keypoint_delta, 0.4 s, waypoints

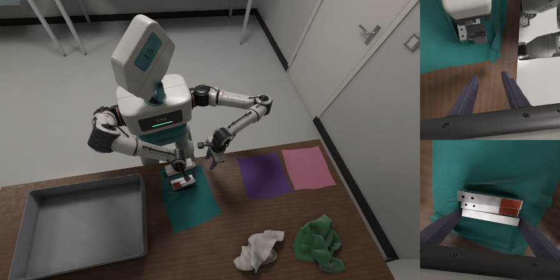R -87 1072 393, 0 100 0, -93 0 -37, 128. L 63 1001 458, -14 99 -2, -35 -3 94, 51. Base. Camera 1888, 5 86 51, 100 -6 0

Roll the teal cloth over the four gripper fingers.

R500500500484500493516500507 B500500500
